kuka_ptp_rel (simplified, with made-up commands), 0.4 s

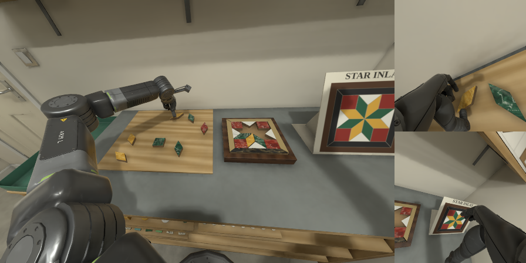R joints 133 18 -83 57 -95 95 -142, 600 -115 1228, 0 0 -100, 100 0 0, 96, tips 15 -12 123, 21 106 124, 4 106 125, -13 107 122, -28 104 102. L joints 119 71 -117 84 64 -66 66, 552 552 884, -1 -1 -100, -70 -72 1, 27, tips 16 -17 107, 16 -76 108, 7 -44 74, -10 -40 66, -21 -39 60. Torso joints 200. Base. Head 36 35. Camera 134 54 1292, 58 48 -66, 58 -81 -8

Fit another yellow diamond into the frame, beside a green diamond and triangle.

L: PTP_REL {A1 -0.46, A2 0.35, A3 0.16, A4 -0.86, A5 0.03, A6 0.99, A7 -0.97}
